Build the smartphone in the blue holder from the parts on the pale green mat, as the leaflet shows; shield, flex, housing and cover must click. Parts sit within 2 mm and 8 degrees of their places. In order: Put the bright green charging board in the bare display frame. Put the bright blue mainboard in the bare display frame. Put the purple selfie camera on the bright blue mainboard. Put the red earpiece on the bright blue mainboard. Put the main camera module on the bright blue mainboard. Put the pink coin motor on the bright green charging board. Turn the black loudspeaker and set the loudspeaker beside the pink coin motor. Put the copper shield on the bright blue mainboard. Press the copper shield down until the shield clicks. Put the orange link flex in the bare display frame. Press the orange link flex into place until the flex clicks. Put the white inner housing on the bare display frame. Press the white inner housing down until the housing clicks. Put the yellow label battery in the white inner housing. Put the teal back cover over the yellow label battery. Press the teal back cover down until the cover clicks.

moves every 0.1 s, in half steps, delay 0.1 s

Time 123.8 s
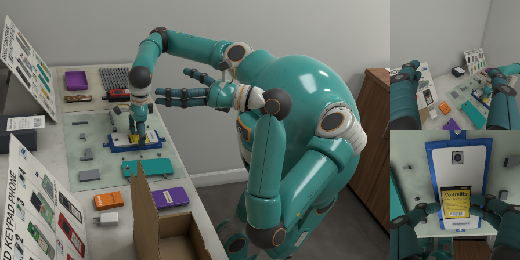C532 R472705552499600499470500595047t500467630i512532631m488532631e484644626 L500610472408508539539499592126t500575645i512426647m488426647e560678428

R498484500
R498484498i500499499m500500499
R500488500m500498499
Rm500498499
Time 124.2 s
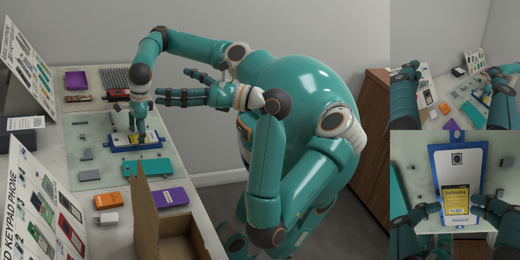C532 R472702552499600499470500595049t500467630i512533632m488534632e484642626 L500610473408508539539499592126t500575645i512426647m488426647e560678428

hold
hold
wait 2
R500486498t500496506i500509512m500509512
R501472496499502504500t500487514i500515515m500516515
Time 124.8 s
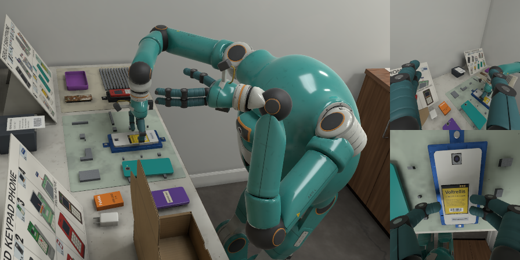C532 R472701552499600499470500595048t500467630i512533632m488533632e484642626 L500610473408508539539499592126t500575645i512426647m488426647e560678428

R507472481496502512500t500482514m500513511
R513480461491502519500i500509505m500510505
R519490434485504524500i500505502
R526498413480504526500
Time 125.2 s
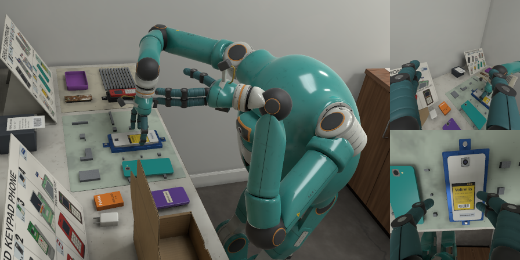C532 R473696546489599495472502596083t500449646i512549646m488550646e483641624 L500610473408508539539499592126t500575645i512426647m488426647e560678428

R528506401484504514500
R526512401492504497500
R518520412511504479500t500499500
R514524427523504467500
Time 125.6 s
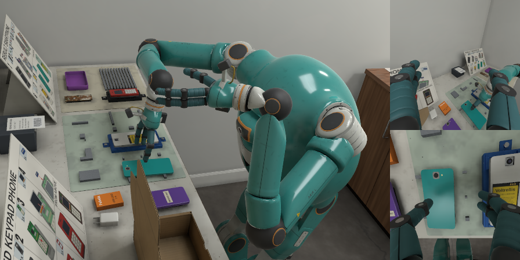C532 R479697525484598488475508596086t500448645i512551647m488552646e477649608 L500610473408508539539499592126t500575645i512426647m488426647e560678428

R510524457520502474500e490510424
R504522482510500487500
R503514496503500494500
hold
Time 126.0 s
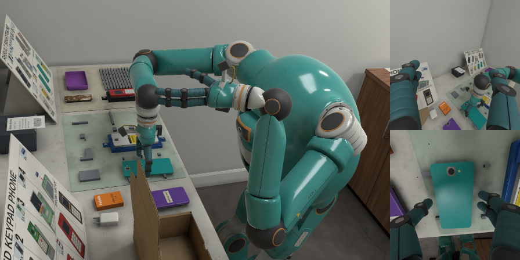C532 R481702517500600500477500597087t500448645i512551647m488552646e474652591 L500610472408508539539499592126t500575645i512426647m488426647e560677428

R500500500500500500500
hold
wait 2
R500508500
R498514498
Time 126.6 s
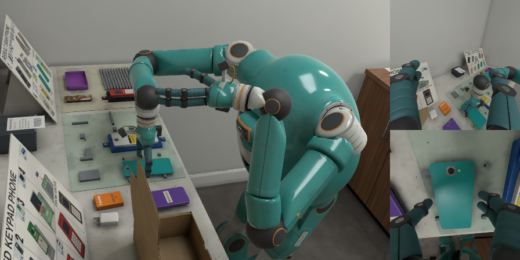C532 R481703517500600500477500597087t500448645i512551647m488552646e474653591 L500610473408508539539499592126t500575645i512426647m488426647e560678428

R498514498
R500512500
hold
hold
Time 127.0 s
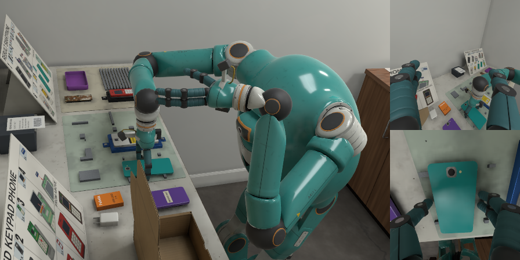C532 R481706517500600500477500597087t500448645i512551647m488552646e474654591 L500610473408508539539499592126t500575645i512426647m488426647e560678428

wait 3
Rt500505500i500495500m500494500
hold
hold
Rt500502500i500495499m500496499
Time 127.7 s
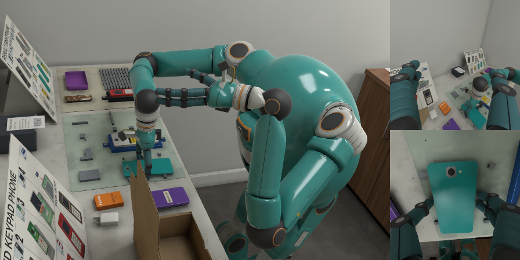C532 R481706517500600500477500597080t500451645i512548647m488548646e474654591 L500610473408508539539499592126t500575645i512426647m488426647e560678428

Rm500497499
Rt500502500
Rt500501500i500499500m500497500
Rt500504500i500497500m500495500
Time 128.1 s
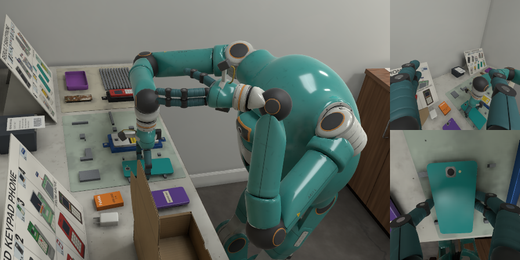C532 R481706517500600500477500597075t500452645i512544646m488544646e474654591 L500610473408508539539499592126t500575645i512426647m488426647e560678428

Rt500508500i500494500m500492500
hold
Rt500510500i500493499m500492497
Rm500492497
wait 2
R500478500
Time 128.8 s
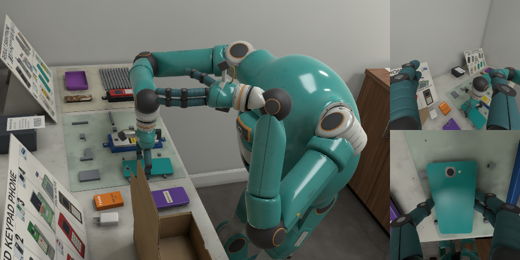C532 R481706517500600500477500597073t500453646i512543645m488543644e474654591 L500610473408508539539499592126t500575645i512426647m488426647e560678428

R499456506497500504500
R493454523488500516500
R486462545476498529500
R476474573478496531500
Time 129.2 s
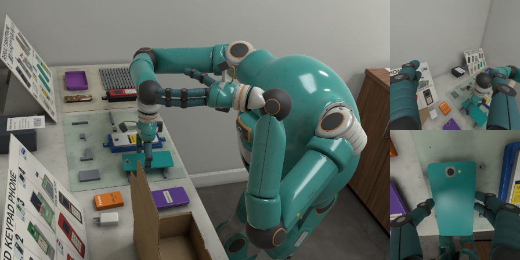C532 R480698518494600496477503597073t500453646i512543645m488542644e474650595 L500610472408508539539499592126t500575645i512426647m488426647e560678428

R467482594486496526500
R462490602503494508500
R458500601516494488500
R462514586520496472500
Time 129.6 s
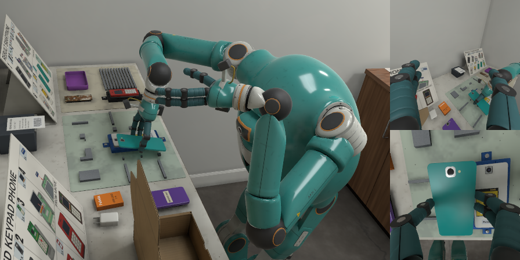C532 R473694537478596486472507596073t500453646i512543645m488542644e481643620 L500610473408508540540499592126t500575645i512426647m488426647e560678428

R468524570519496466500
R480530544514498474500
R491528519506498487500
R497516504503500494500
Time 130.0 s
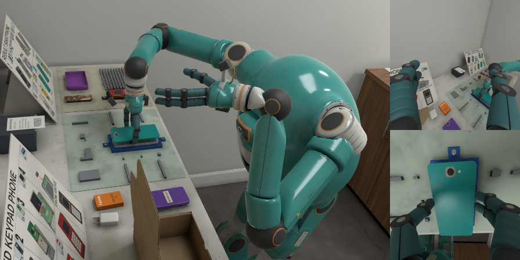C532 R467699553498600498470501595073t500453646i512543645m488542644e484641627 L500610473408508539539499592126t500575645i512426647m488426647e560678428

hold
R500500498
R500500500500500502500
hold
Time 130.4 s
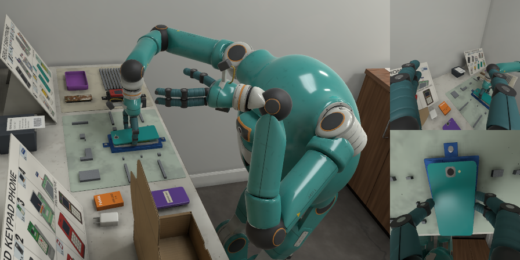C532 R466701553501600499470501595073t500453646i512543645m488542644e484642626 L500610473408508539539499592126t500575645i512426647m488426647e560678428

R500500500
hold
Rt500509500m500493500
R500502500
R500508500496500501500
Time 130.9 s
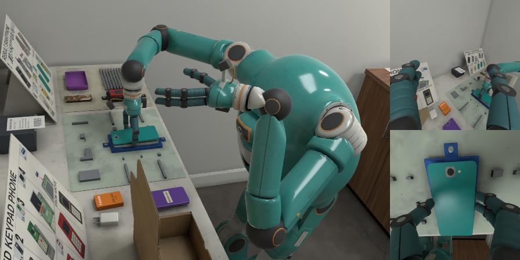C532 R466701553500600499470501595073t500453646i512543645m488543644e484642627 L500610473408508539539499592126t500575645i512426647m488426647e560678428

R502512500491500505500
R502512502492500503500
R500508502
R500506500
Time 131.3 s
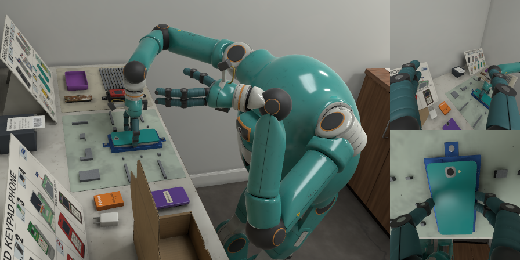C532 R467703553498600494470505595073t500453646i512543645m488543644e486642629 L500610473408508539540499592126t500575645i512426647m488426647e560678428

R500506500500500500500
hold
hold
hold
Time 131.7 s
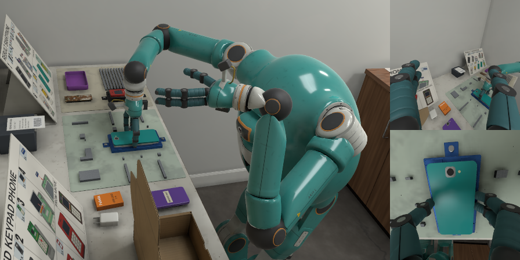C532 R467703553498600495470504595073t500452646i512543645m488543644e486642629 L500610473408508539539499592126t500575645i512426647m488426647e560678428

R500500500500500500500
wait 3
Rt500505500i500497500m500496500
Rt500501500i500499500m500499500
Rt500499500i500501502m500501502
Rt500498500i500503501m500503502
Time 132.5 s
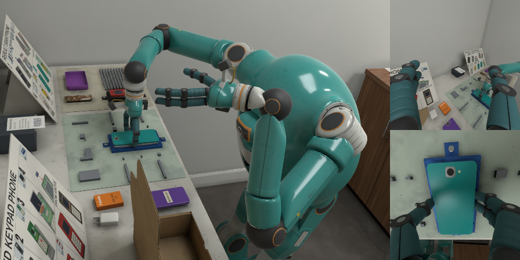C532 R467703553497600495470504595074t500452646i512543645m488543644e486642629 L500610473408508539539499592126t500575645i512426647m488426647e560678428

Rt500497500i500504501m500504502
Rt500497500
Rt500498500m500504501
Rt500501500m500504501
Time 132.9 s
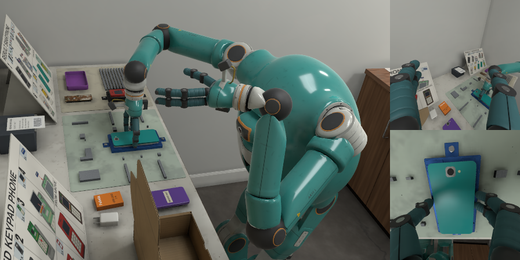C532 R467702553497600495470504595080t500449646i512547646m488545646e486642629 L500610472408508539539499592126t500575645i512426647m488426647e560678428

Rt500501500m500505501
hold
Ri500502500m500505500
Rm500503500
R500498500
